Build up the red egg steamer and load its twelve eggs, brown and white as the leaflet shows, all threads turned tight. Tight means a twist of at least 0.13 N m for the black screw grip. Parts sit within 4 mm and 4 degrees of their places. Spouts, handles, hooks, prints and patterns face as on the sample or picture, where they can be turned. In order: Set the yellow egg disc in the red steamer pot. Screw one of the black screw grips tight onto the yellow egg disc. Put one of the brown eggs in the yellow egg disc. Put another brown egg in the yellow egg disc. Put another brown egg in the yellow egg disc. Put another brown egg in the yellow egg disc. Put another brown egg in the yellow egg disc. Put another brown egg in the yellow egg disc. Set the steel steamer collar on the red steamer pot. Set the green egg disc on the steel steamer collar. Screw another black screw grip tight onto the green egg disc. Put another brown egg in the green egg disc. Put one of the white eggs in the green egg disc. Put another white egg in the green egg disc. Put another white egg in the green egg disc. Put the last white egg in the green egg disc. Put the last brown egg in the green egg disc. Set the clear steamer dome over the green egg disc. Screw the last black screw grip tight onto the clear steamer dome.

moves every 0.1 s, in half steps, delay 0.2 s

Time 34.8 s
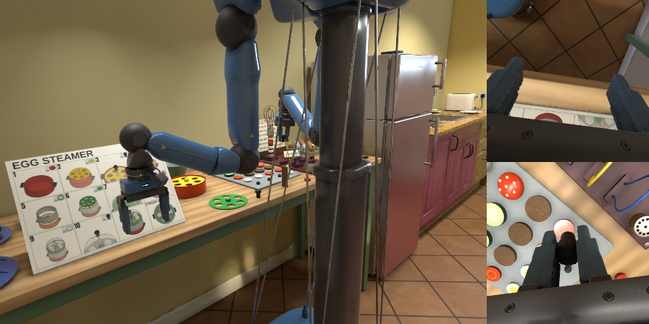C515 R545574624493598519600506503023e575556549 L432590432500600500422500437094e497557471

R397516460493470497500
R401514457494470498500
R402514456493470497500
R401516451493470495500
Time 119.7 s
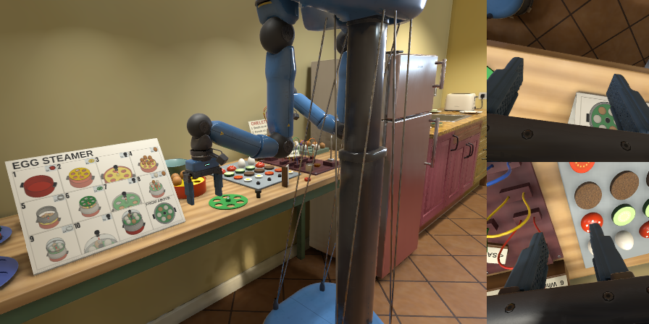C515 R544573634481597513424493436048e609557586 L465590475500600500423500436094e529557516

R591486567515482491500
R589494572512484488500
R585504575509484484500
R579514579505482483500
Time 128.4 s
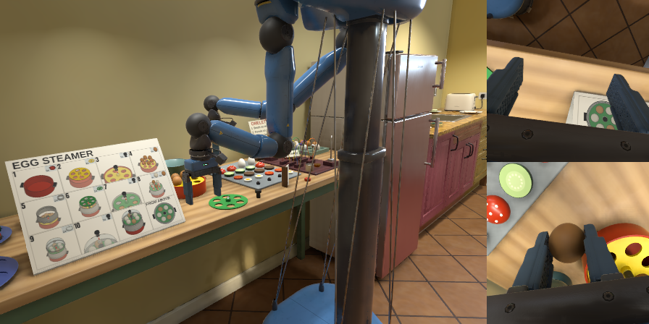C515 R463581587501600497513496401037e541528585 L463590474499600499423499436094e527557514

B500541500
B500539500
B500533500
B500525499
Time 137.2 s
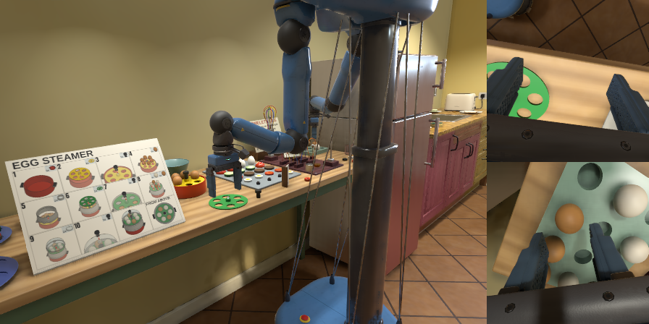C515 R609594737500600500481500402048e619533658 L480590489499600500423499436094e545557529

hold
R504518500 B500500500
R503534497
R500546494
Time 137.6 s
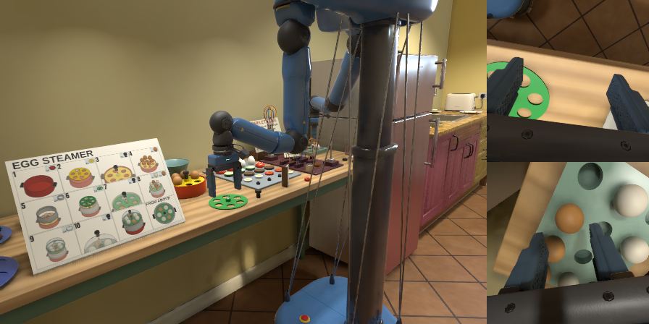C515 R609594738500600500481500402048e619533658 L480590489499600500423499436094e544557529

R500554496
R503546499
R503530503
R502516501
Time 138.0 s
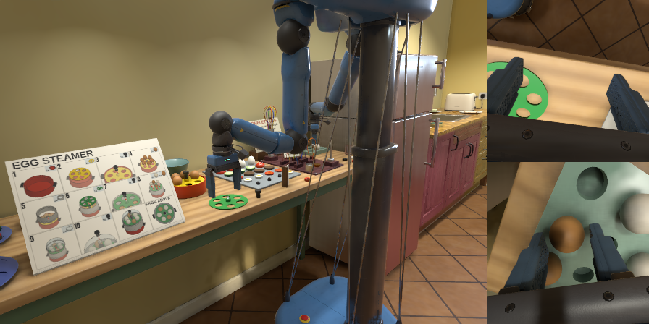C515 R609605736500600500482500402048e619533658 L479590488500600500423500436094e544557529

hold
hold
hold
hold
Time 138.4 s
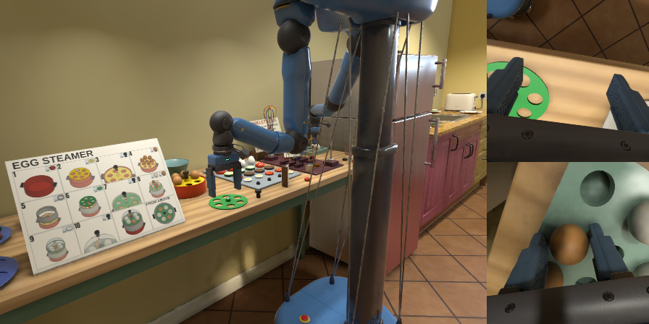C515 R609608737500600500481500402048e619532659 L480590489500600500423499436094e544557529

R500500500500500500485
hold
hold
R500498500
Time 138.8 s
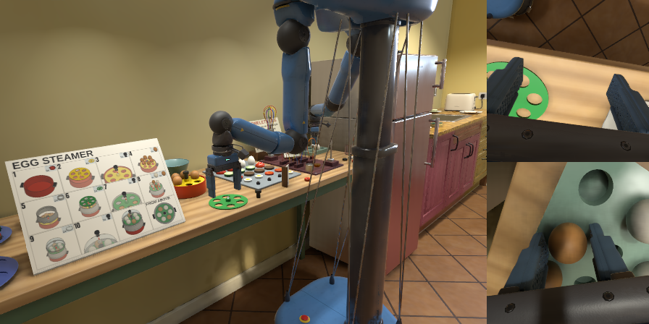C515 R609608737500600500481500402048e619532659 L480590489500600500423500436094e544557529

hold
hold
hold
hold
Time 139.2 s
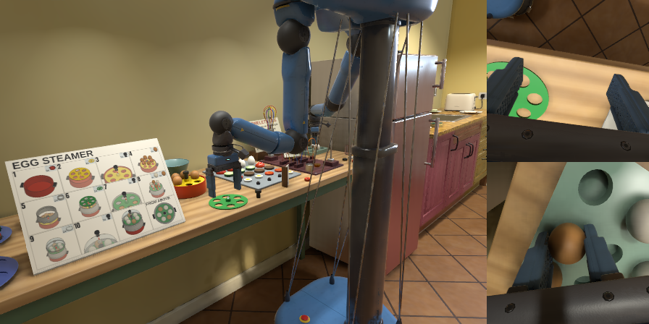C515 R609608737500600500481500402036e619532659 L480590489500600500423500436094e544557529

R500482500
R499462497
R495436485500504500500
R492416468500510500500
R484426439498512499500
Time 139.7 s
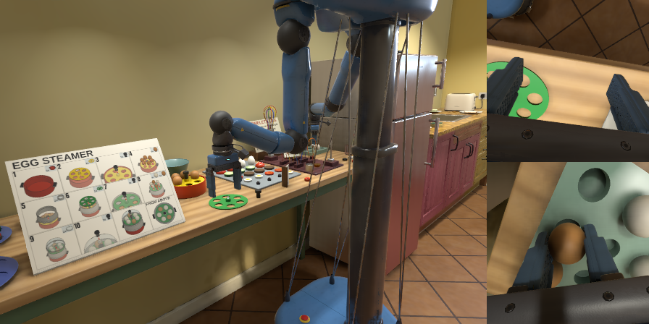C515 R609604737500600500481500402036e619533658 L480590489500600500423500436094e544557529

R477444415498512499500
R473460402497512501500
R472468400499510502500
R472472400506510502500
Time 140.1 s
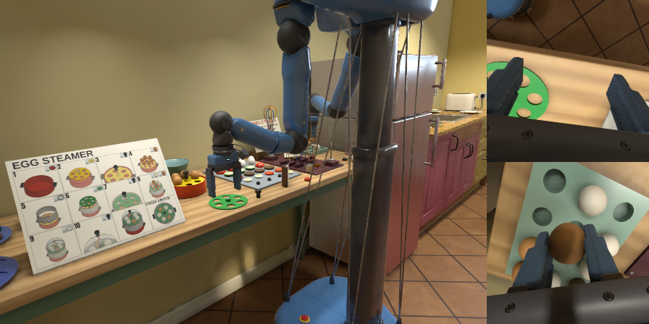C515 R606588724500600501473501404036e618542646 L480590489500600500423500436094e544557529

R472474400511510505500
R470474401515510506500
R467472402516510509500
R462472404515510511500
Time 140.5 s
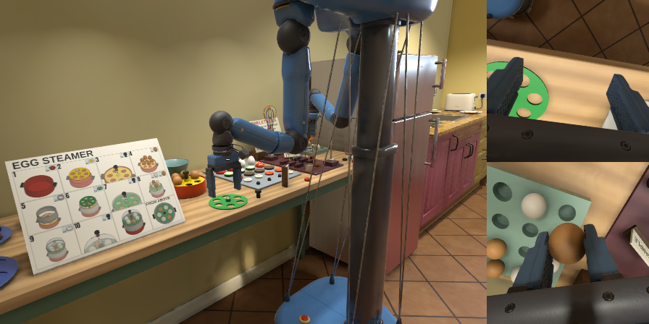C515 R599581702498600506466505406036e619552627 L480590489500600500423499436094e544557529

R454470407512510512500
R446470410508510512500
R441470413505508515500
R439468412504508517500
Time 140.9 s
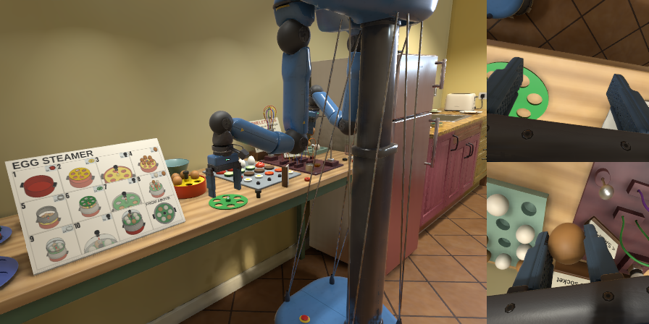C515 R591575681492598518458514410036e622556606 L480590489500600500423500436094e544557529

R439468412501508518500
R434472414497508518500
R429480416493508517500
R423492420490508513500
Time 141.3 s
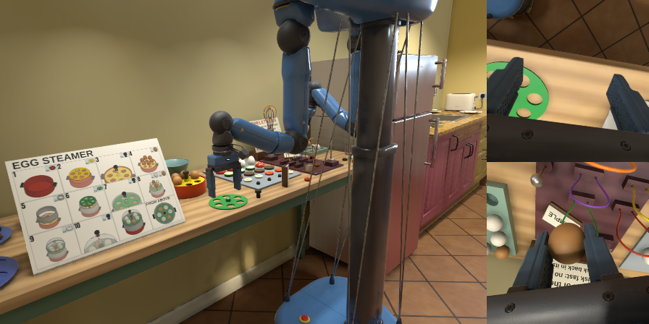C515 R578568662483596523451512414036e627557596 L480590489500600500423500436094e544557529

R416502426486508512500
R408512434484508506500
R407520437482508501500
R406524439483508499500
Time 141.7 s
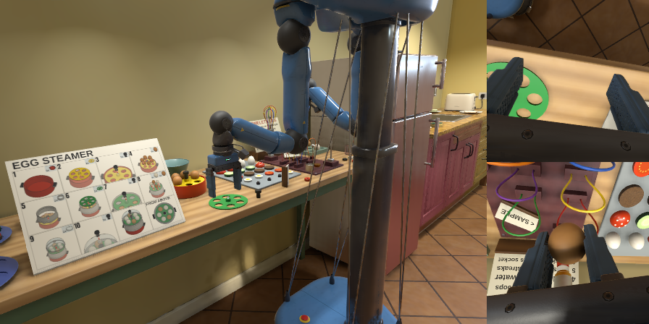C515 R561565644474595518444501417036e628557596 L480590489500600500423500436094e544557529

R407524442486510498500
R406522446487510495500
R403522451487508490500
R401522457488510486500
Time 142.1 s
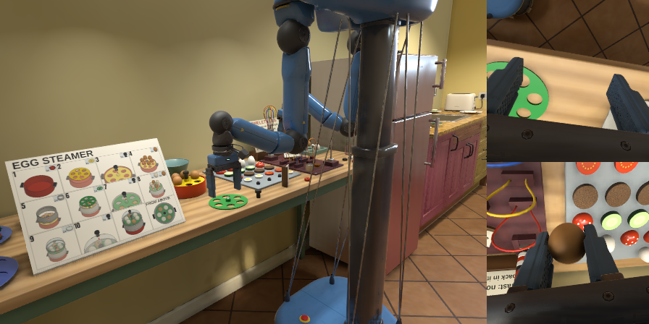C515 R543569632476597510439493421036e617556601 L480590489500600500423500436094e544557529

R400520465491510485500
R399518471492510482500
R399518473492510477500
R396518474496510483500
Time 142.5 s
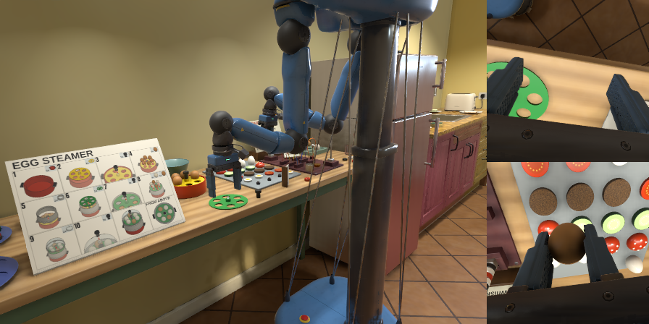C515 R522574622485599503433492426036e597552604 L480590489500600500423499436094e544557529

R396520474499510493500
R398520475498510499500
R402516476499510502500
R425512482501508503500
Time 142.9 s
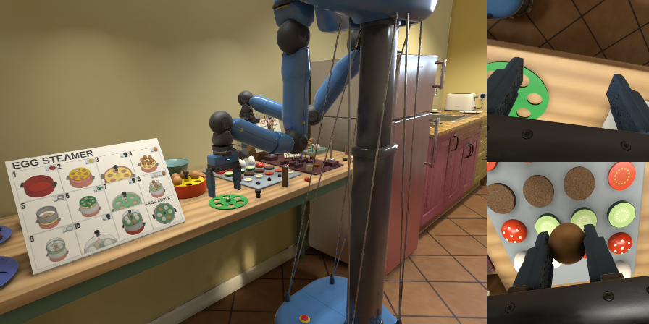C515 R497579615500600499426500433036e574540605 L480590489500600500423500436094e544557529

R453508487
R476504494499502502500
hold
R500500500
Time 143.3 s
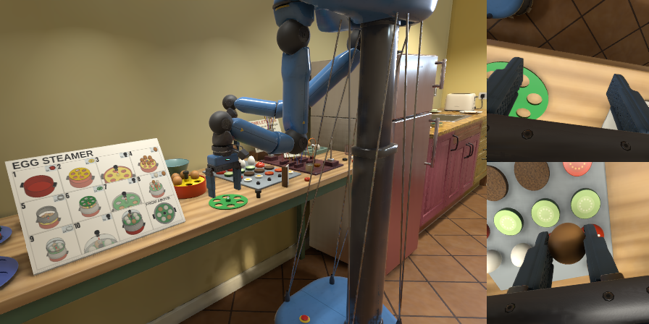C515 R482582611500600499423499437036e561529604 L480590489500600500423500436094e544557529

hold
hold
B499503500
B498508500
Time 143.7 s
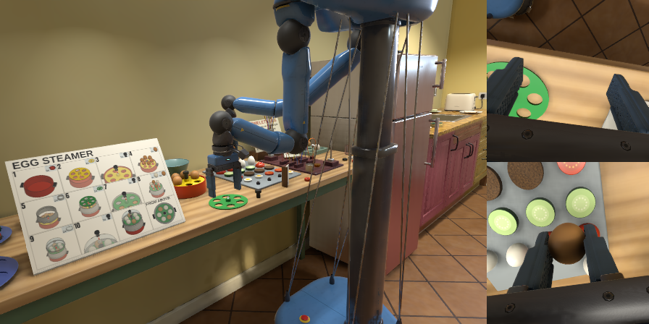C515 R480583611499600499422499437036e560528604 L480590489500600500423500436094e544557529

B496514500
B495520500
B493525500
B492529500
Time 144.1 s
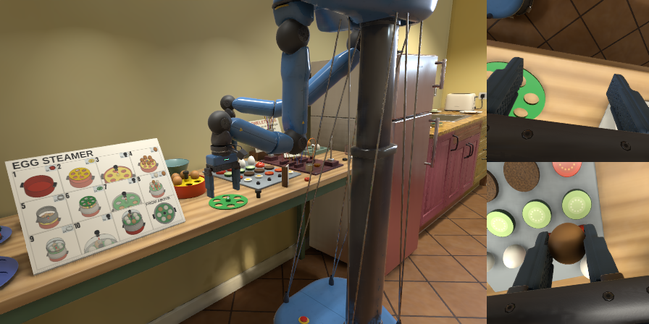C515 R479583610499600499422498437036e558528601 L479590487499600500423499436094e542557526

B491533500
B490536499
B489538499
B489541500
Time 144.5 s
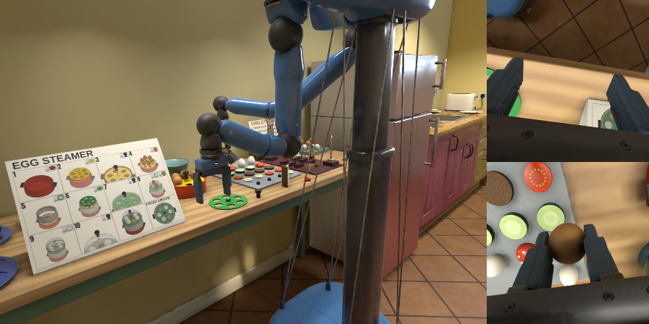C515 R472583599499600499422499437036e550528590 L471590477500600500423499436094e535557515

B489542500
B488543500
B488543500
B488543500
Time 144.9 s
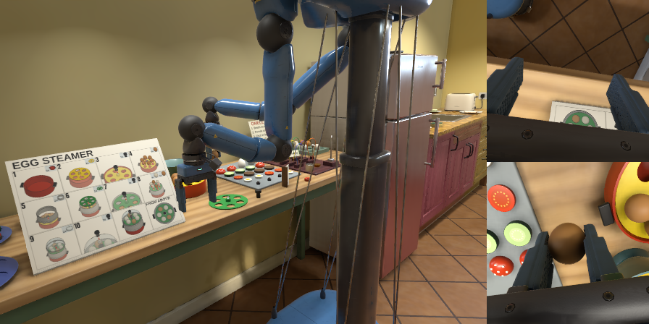C515 R460583582499600499422499437036e540528575 L459590460500600500423499436094e524557500

B489541499
B490538499
B490535500
B491531500
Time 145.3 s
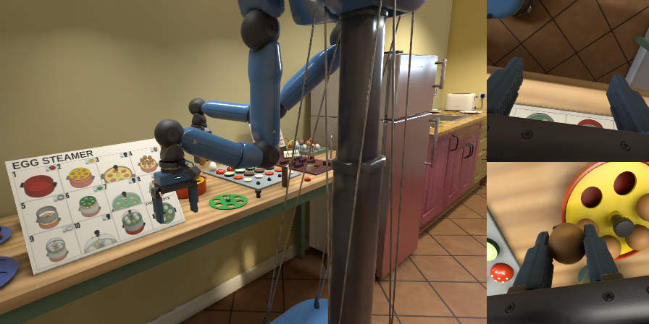C515 R448583566499600499422499437036e528528558 L448590443500600500423500437094e513557483

B492527500
B494523500
B495518500
B497513500
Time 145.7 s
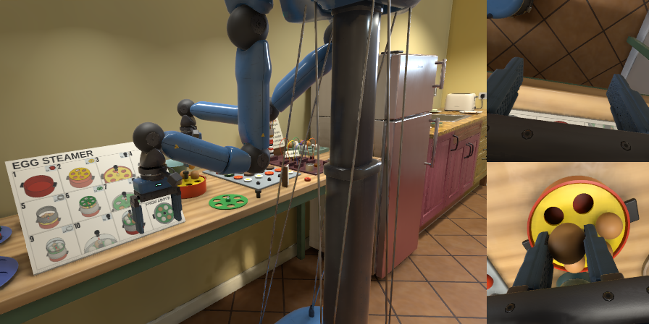C515 R440583553499600499422499437036e520528546 L439591431500600500423500437094e504557471

B498507500
hold
hold
hold
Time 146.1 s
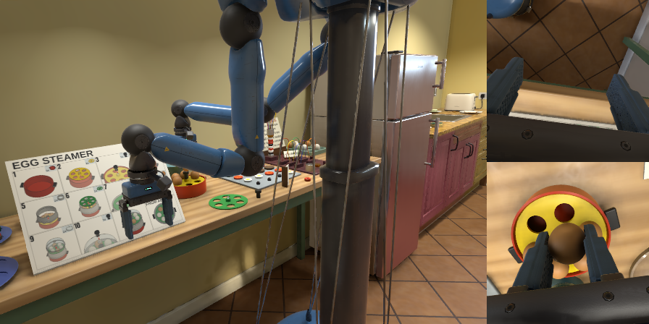C515 R436583548499600499422499437036e516528541 L435591426500600500423500437094e500557466

hold
hold
hold
R501516498500498500500
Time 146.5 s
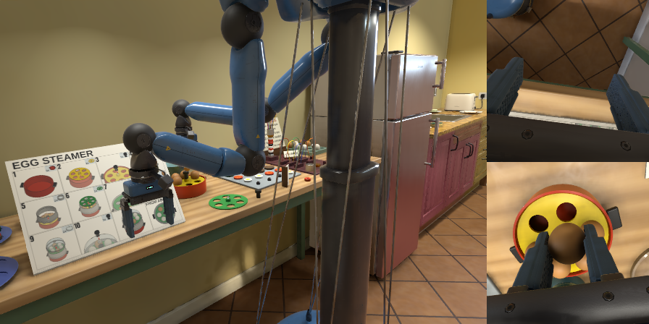C515 R437583549499600499422498437036e517528541 L436590427500600500423499437094e501557466

R504534500500496500500
R506550500500496500500
R502560501499496502500
R500554500
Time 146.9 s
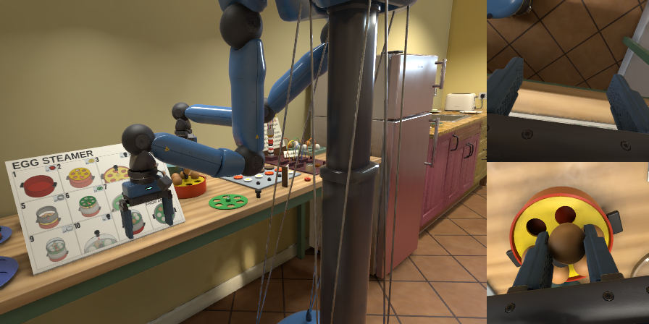C515 R437586548499600499423499436036e517528541 L436590426500600500423500437094e500557466

R500542500
R500530500
R500520500500500500510
R500510500500500500506
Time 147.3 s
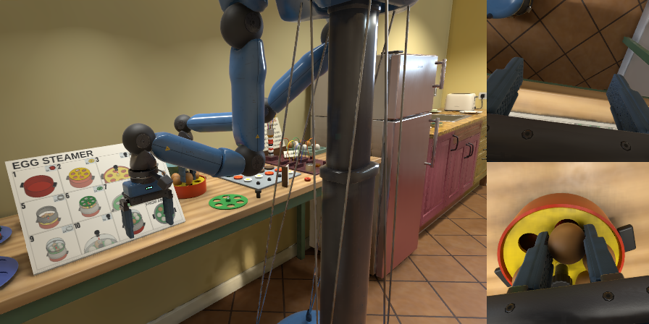C515 R437598549499600499424498435036e516528541 L436590426500600500423500437094e501557466

hold
hold
hold
hold
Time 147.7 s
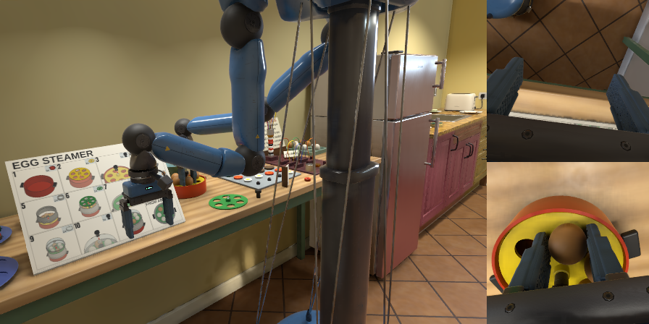C515 R437601548499600499424498435042e516527541 L436590426500600500423500437094e501557466

hold
hold
hold
R500492500
R498484499
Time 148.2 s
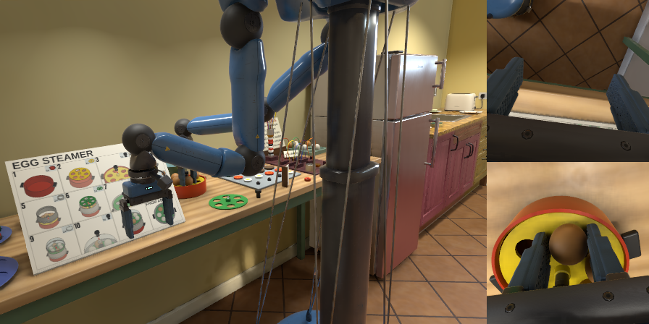C515 R437601548499600499424498435042e516527541 L436590426500600500423500437094e501557466

R501480498
R501476498499500502500
R500464500497500503500
R500452500496500505500
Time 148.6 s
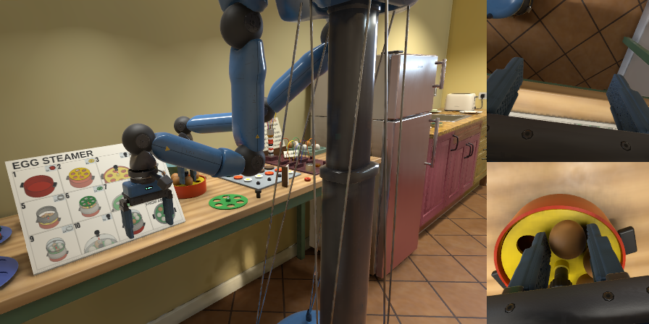C515 R437598548499600499424498435042e516528541 L436590426500600500423500437094e501557466

R500458500
R500474500497500501504
R500486500
hold
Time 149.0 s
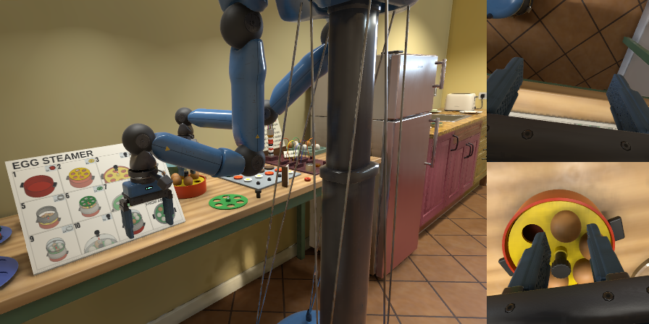C515 R437590548496600497424495435042e519530541 L436590426500600500423500437094e500557466

hold
hold
hold
hold
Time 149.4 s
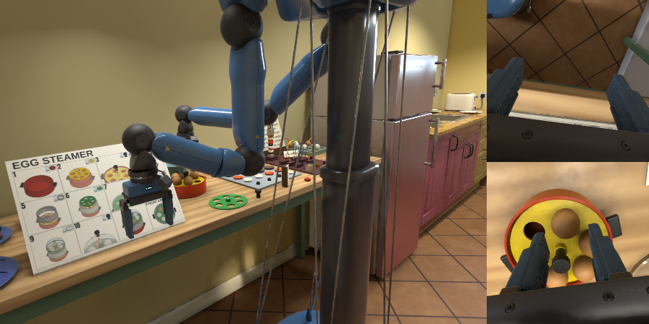C515 R437588548496600496424494435046e519530542 L436590426500600500423500437094e501557466

hold
B501497500
B502490500
B504481500
R505498504499500502500 B507471499
R506498507 B509461499
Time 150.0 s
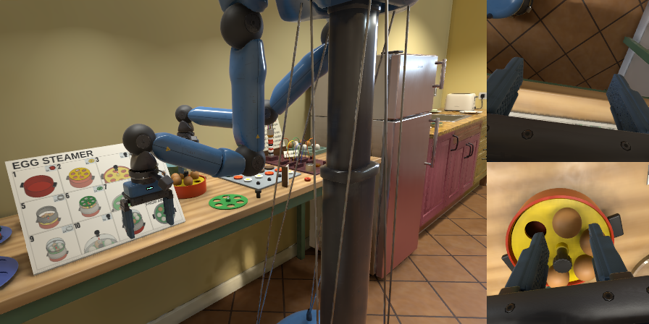C515 R437588549496600496424494435046e520530543 L436591427500600500423500437094e502557468

B510453499
B512447500
B513442499
B514439499
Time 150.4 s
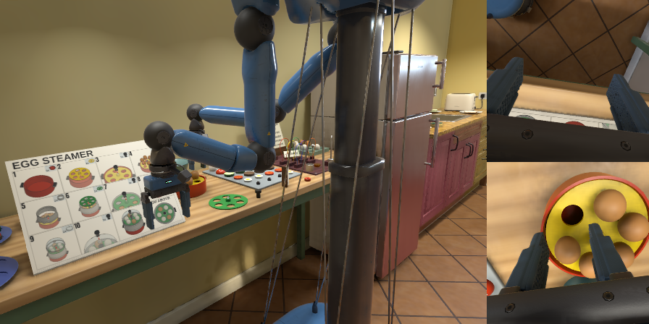C515 R448588563495600496424494435046e530530556 L447591441500600500423500437094e512557481

B514437499
B514437500
B514437499
B514440499
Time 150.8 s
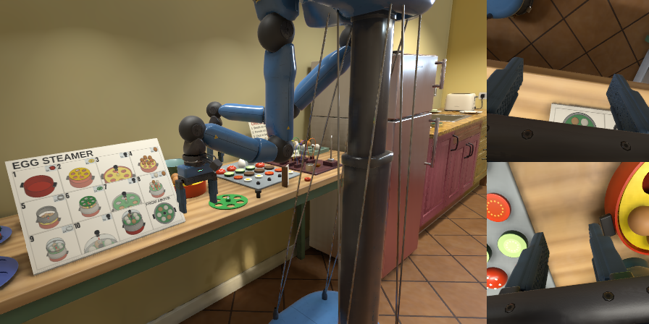C515 R465588585495600496424494435046e548530578 L464590464500600500422500437094e529557503

B513444499
B511450499
B509457499
B508465500
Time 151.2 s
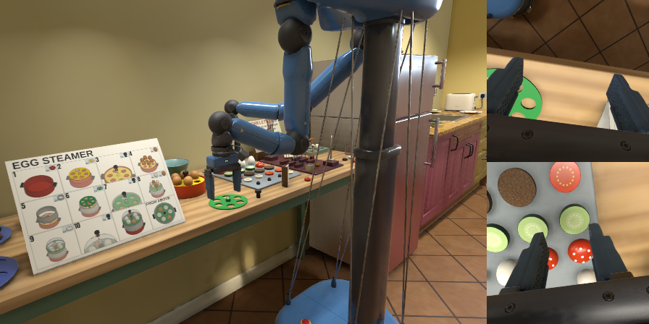C515 R483588608495600496424493435046e565530601 L481590486499600500422499437094e546557525

B506474500
B504484500
B501493500
hold
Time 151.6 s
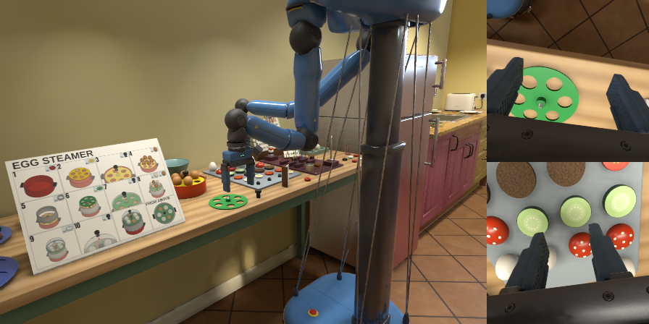C515 R494588622495600495424493436046e576530614 L492590500499600500422499437094e556557539

hold
hold
hold
hold
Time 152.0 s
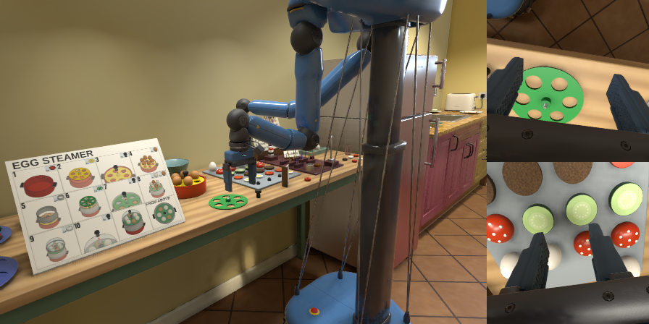C515 R494588622495600496424493435046e577530615 L492590500500600500422500437094e558557540

R517494511 B500500500
R534486518500502500500
R558476528500506500500
R579466538500506500500
